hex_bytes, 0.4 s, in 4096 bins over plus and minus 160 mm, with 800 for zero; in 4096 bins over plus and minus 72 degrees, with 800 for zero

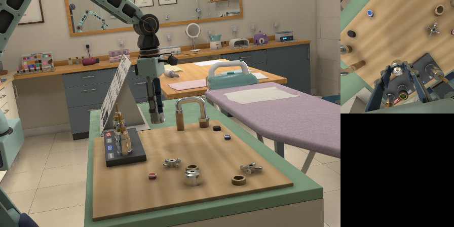R -75 313 1282, 1 100 0, -26 0 -97, 44. Base. Camera 436, -2 24 97, 99 10 0

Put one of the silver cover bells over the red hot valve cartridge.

44D634624800800800BD8800800800
